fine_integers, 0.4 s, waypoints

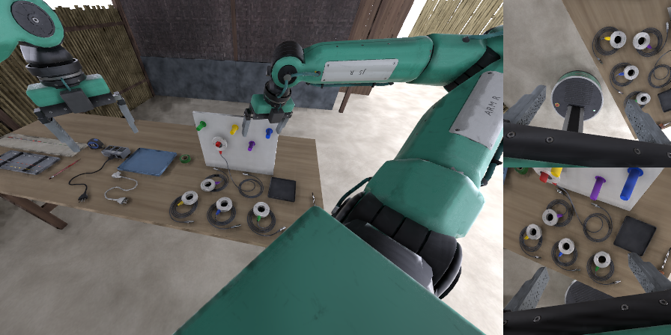R 455 -383 1202, 32 0 -95, -34 -93 -12, 110. L 598 -5 1271, 0 0 -100, 0 -100 0, 110. Camera 117 -55 1496, 55 -46 -70, -64 -77 0
45523,-38254,120205,-29880,5519,-4943,11000,59808,-492,127065,-31393,2,23,11000

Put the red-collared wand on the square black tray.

55299,-35615,113233,-26904,10132,-9203,11000,59843,-480,127043,-31407,0,16,11000
